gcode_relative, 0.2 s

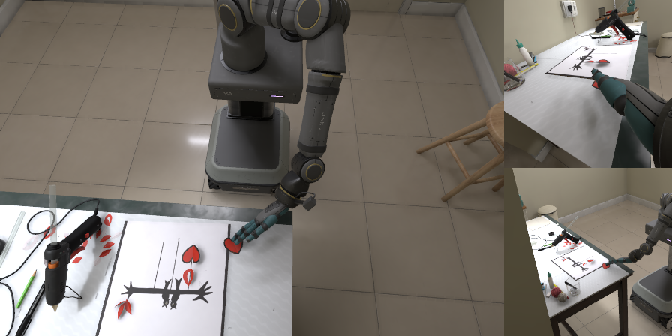R 623 114 733, 78 16 -60, 12 -99 -11, 27, tips 46 87 63, 23 121 81, 3 131 82. Camera 735 83 1410, -43 -4 -90, -7 100 -1

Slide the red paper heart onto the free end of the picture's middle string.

G91 G1 X0.0 Y0.0 Z0.0 A0.0 B0.0 C0.0 S24.9
M100 (middle) 1.1 -1.7 1.1
